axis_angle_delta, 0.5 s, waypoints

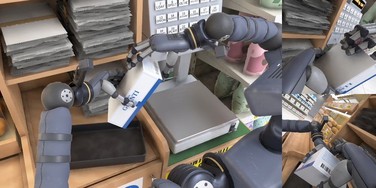R 341 225 409, 15 46 -87, 27 83 49, 92, tips 15 -7 124, 21 101 126, 3 100 126, -13 99 122, -27 96 106. L 360 272 341, -25 -83 -49, -96 30 -1, 96, tips 15 11 122, 21 -112 120, 3 -108 125, -13 -108 121, -28 -106 101. Camera -171 501 825, 68 -34 -65, -43 -90 3

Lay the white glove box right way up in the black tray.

right position: -1.2 -7.4 7.0; gripper: 9.6; thumb: 0.0 -0.4 -0.1; index: 0.0 0.3 -0.1; middle: 0.0 0.4 0.0; ring: 0.0 0.6 0.0; little: -0.1 0.6 -0.3
left position: 2.4 3.7 -2.4; rotation: 0.91 -0.40 0.03 14.1; gripper: 9.1; thumb: -0.2 -0.9 0.1; index: 0.0 0.4 0.2; middle: 0.1 1.0 0.2; ring: 0.1 0.7 0.2; little: -0.1 0.0 0.0
